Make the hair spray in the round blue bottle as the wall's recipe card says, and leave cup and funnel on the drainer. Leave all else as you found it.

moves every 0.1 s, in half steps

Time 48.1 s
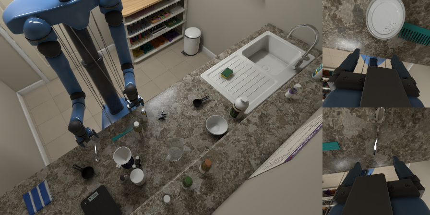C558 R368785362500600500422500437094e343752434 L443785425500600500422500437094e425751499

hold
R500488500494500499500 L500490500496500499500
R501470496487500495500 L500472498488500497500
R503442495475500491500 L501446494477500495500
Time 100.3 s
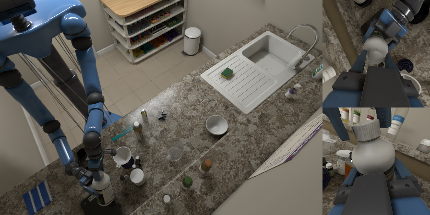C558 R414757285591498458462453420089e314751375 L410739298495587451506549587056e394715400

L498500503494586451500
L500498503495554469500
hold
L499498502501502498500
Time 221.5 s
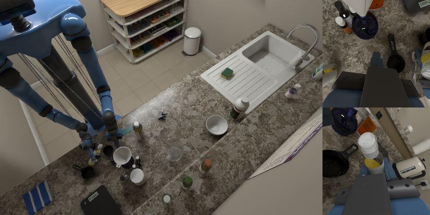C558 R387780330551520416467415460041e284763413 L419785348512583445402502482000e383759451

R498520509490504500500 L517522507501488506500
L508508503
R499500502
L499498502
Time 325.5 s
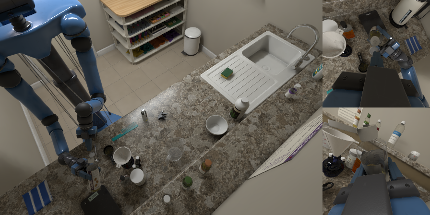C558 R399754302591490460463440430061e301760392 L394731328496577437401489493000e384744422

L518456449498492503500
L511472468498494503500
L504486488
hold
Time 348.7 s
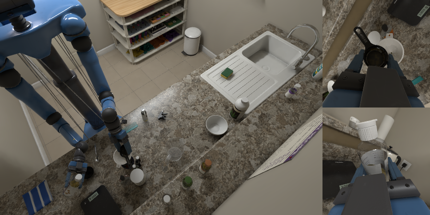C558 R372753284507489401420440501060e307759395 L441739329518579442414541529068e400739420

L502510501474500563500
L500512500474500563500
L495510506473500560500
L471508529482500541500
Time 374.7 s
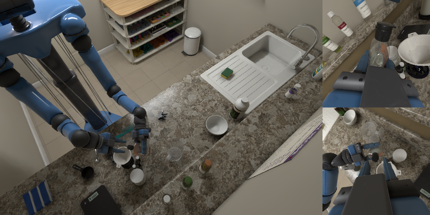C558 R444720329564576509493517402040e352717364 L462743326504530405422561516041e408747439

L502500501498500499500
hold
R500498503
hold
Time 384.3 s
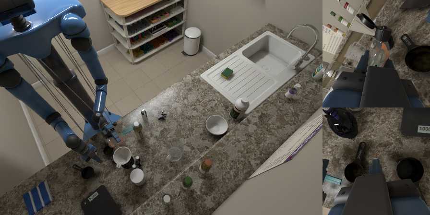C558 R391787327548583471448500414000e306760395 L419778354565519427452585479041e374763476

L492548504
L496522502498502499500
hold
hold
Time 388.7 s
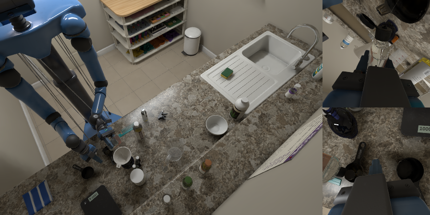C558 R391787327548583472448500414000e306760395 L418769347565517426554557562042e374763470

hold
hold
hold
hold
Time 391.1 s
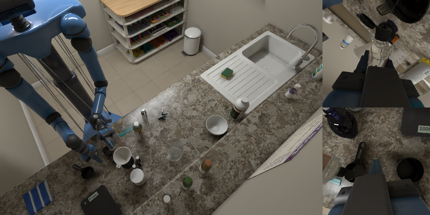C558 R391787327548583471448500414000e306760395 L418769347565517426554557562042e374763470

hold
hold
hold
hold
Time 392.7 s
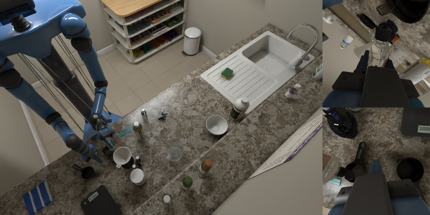C558 R391787327548583471448500414000e306760395 L418769347565517426554557562042e374763470

hold
hold
hold
hold
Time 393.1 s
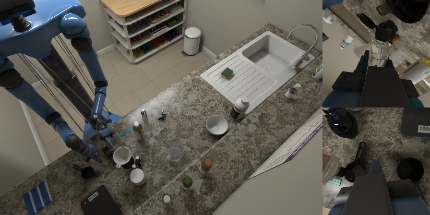C558 R391787327548583471448500414000e306760395 L418769347565517426554557562042e374763470

hold
hold
L499498502500500500508
hold
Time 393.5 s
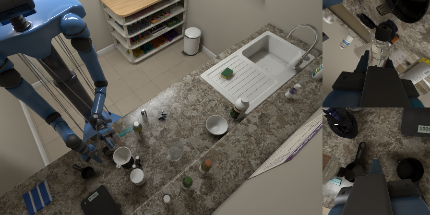C558 R391787327548583472448500414000e306760395 L418769347565517426554557562042e374763470

hold
hold
hold
hold
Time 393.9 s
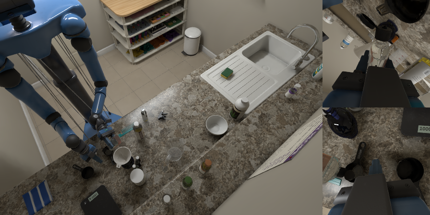C558 R391787327548583471448500414000e306760395 L418769347565517426554557562042e374763470

hold
hold
hold
hold
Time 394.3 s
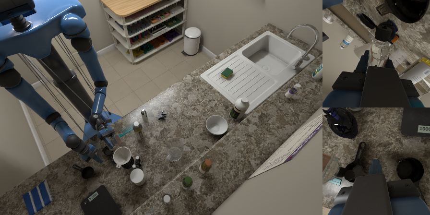C558 R391787327548583471448500414000e306760395 L418769347565517426554557562042e374763470

hold
hold
hold
hold
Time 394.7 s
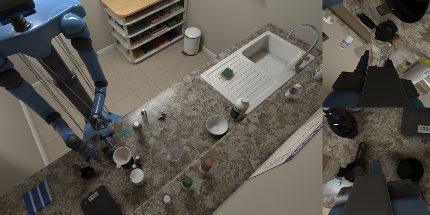C558 R391787327548583471448500414000e306760395 L418769347565517426554557562042e374763470

hold
hold
hold
hold
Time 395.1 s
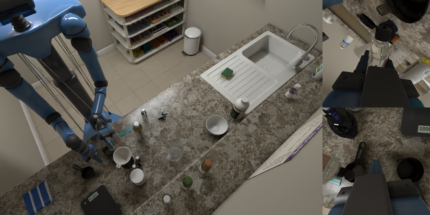C558 R391787327548583471448500414000e306760395 L418769347565517426554557562042e374763470

hold
hold
hold
hold
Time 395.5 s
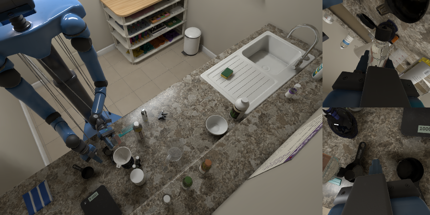C558 R391787327548583471448500414000e306760395 L418769347565517426554557562042e374763470

hold
L504504505492500507500
L507510508485498517500
L512518514475494527500
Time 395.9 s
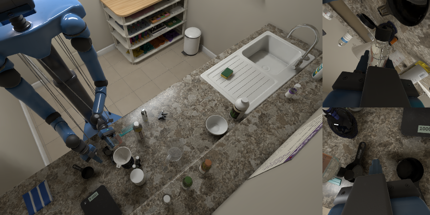C558 R391787327548583472448500414000e306760395 L419771348565517426548566557042e374763472

L515524521468492536500
L512530521465492541500
L511530518464490543500
L508532516464490543500
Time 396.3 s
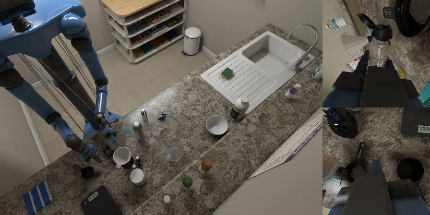C558 R391787327548583471448500414000e306760395 L422778353565517426520590538042e374763475

L505532514464490543500
L500524510464490543500
L497512508464490543500
L494504505464490543500
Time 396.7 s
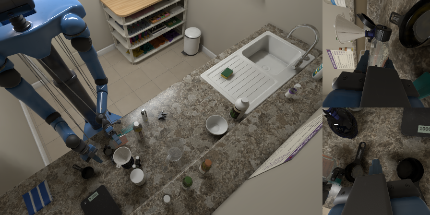C558 R391787327548583472448500414000e306760395 L422782355564517426487598512042e373763477

L490498503464490543500
L488498499465490541500
L488498499467492538500
L491498498474494528500
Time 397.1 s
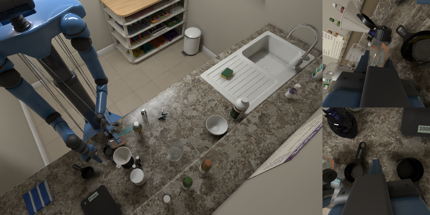C558 R391787327548583471448500414000e306760395 L419782355564517425458590485042e373763477

L494498498481496519500
L496498499491498508500
hold
hold
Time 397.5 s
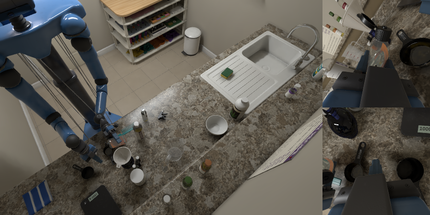C558 R391787327548583471448500414000e306760395 L419782354564517425453586479042e373763477

L500500500500500500500
hold
L500498500
hold
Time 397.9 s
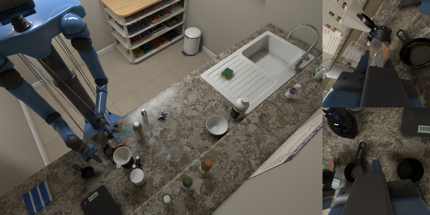C558 R391787327548583471448500414000e306760395 L419782354564517425453586479042e373763477

hold
hold
hold
hold
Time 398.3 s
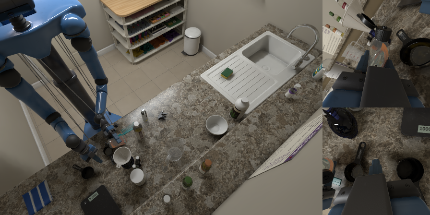C558 R391787327548583471448500414000e306760395 L419782354564517425453586479042e373763477

hold
L501480498
L504458498499502502500
L508430496499506504500
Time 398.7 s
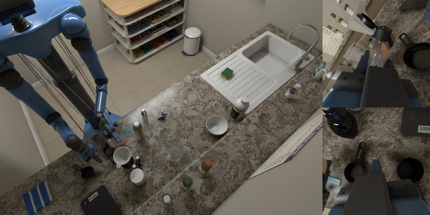C558 R391787327548583472448500414000e306760395 L419776354563518425452585480042e373763477

R500496500 L510406493499508504500
R509480502500498500500 L512394491500508503500
R520460500500496500500 L512392491500506503500
R536434499501492498500 L512392491499506504500
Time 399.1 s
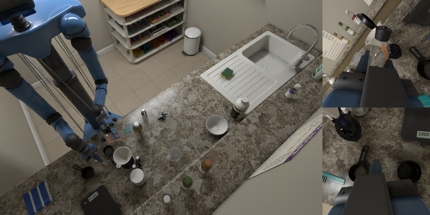C558 R394781327549583473450501413000e308759393 L422753352558520421448583482042e374763475

R547412500502490497500 L514394491501508506500
R553400499502488497500 L521404485501510506500
R554398500502488497500 L529416481500512507500
R553400499502488497500 L539430474498514509500
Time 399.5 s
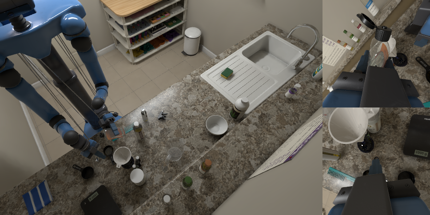C558 R406759327553582478458503409000e320753384 L427733348550523417442580487042e377762464

R552400501502488497500 L551446468498514509500
R552400501502488497500 L562466459500518510500
R554400500504488498500 L572480453501520513500
R560402500505488496500 L581490451499522514500
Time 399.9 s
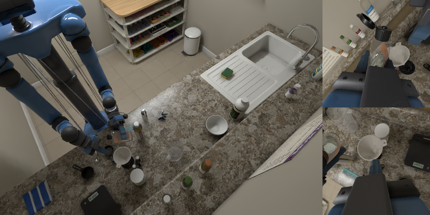C558 R418737327556581485467506406000e334741375 L442727339536527410434575496042e387758450

R564406500504486495500 L585500448499522514500
R567412500504486495500 L582514449500524517500
R572414501504484495500 L574524453500528520500
R576418501504482495500 L557532467500526517500
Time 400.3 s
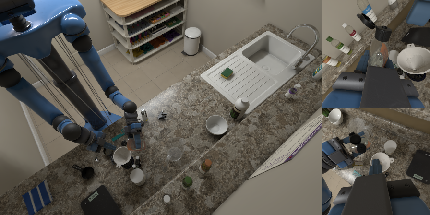C558 R434718327560580495478510403000e348725367 L459730328513529405425565510042e403749439

R582422501504482495500 L535534479499520514500
R583424502503482492500 L516524489500512510500
R579428501503482492500 L504508498500504503500
R560444502504486495500
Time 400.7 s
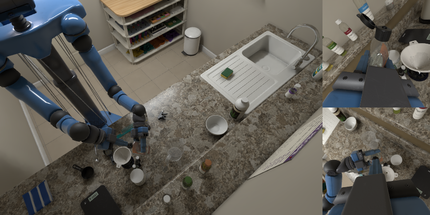C558 R452702327563578506492514401000e358703362 L463734326504530405422561515042e410745437

R539460501502492497500 L496498502
R520480500500496497500
hold
hold
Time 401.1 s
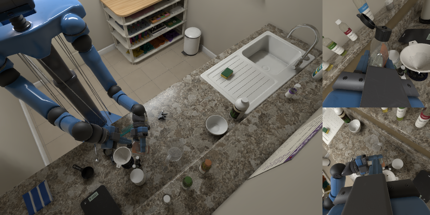C558 R456698327563577508495514401000e361693361 L462734326505530405422561515042e409746437

hold
hold
hold
R510514500503498500500 L499498502500500500504
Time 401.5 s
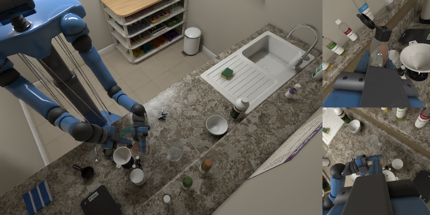C558 R456699327564577508495514401000e361694361 L462734326505530405422561515042e409746437

R523528499506496499500
R524534501504496498500 L500498500
R520532503
R501526506
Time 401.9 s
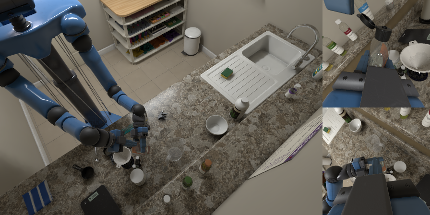C558 R461706327564576512498517401000e362692361 L462734325505530405422561515041e409745437

R481516506
R468510503
R465508504
R468512503
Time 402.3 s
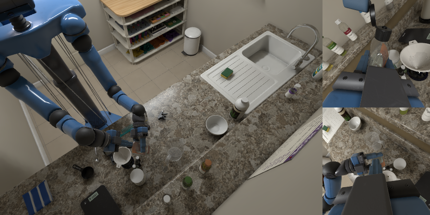C558 R454708328564576511498516401000e359700362 L462734326505530405423561515041e409746437

R472516504
R475516504
R476516505
R479516505
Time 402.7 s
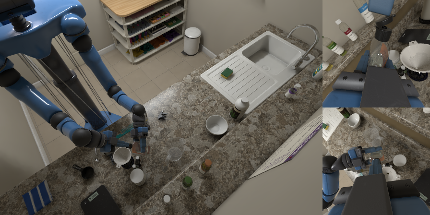C558 R449712329564576511498517401000e356708362 L462734325505530405422561515041e409745437

R485514504
R490510503
R493506502
R497502500
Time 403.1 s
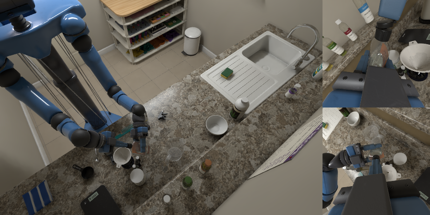C558 R447714329564576511498517401000e354711363 L462734325505530405422561515041e409745437

hold
hold
hold
hold
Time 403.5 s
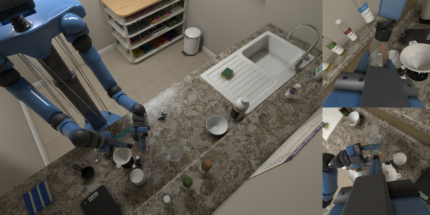C558 R447715329564576511498517401000e354711363 L462734325505530405422561515041e409745437

R499500502
R500502503
R503504502
R504504501
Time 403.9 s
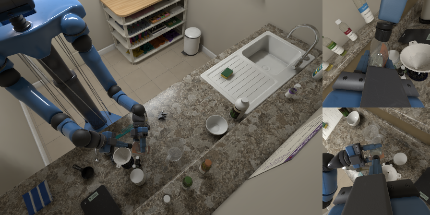C558 R448715329564576511498517401000e354711363 L462734325505530405422561515041e409745437

R504504501
R505506504
R505506504
R505508504
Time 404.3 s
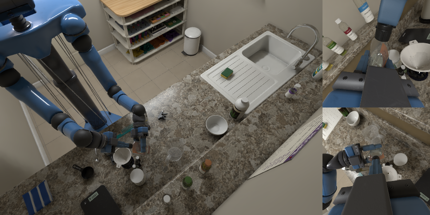C558 R449716329564576511498516401000e355711363 L463735326505530405422561515041e409745437

R508510503
R509510504
R509510504
hold
